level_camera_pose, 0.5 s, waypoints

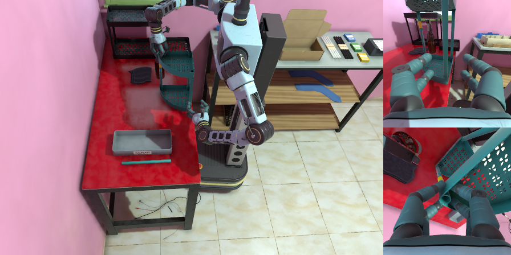R -111 992 1253, 13 98 -15, 76 -20 -62, 2, tips 19 -9 129, 19 9 130, -19 12 130, -19 -9 130. L 90 1129 1017, -25 3 97, 97 0 25, 55, tips 18 36 131, 19 -36 131, -19 -36 131, -19 36 131. Base. Camera 1266, 5 79 61, 100 -6 0
R472748563513598485576480438002t500500500i500500500m500500500r500500500 L522782504475503597597500525055t500500500i500500500m500500500r500500500 B500500500

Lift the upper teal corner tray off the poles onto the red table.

R472744563514598485576480438000t499519490i500469479m500470481r500530479 L522782504475503597597500525056 B500499500
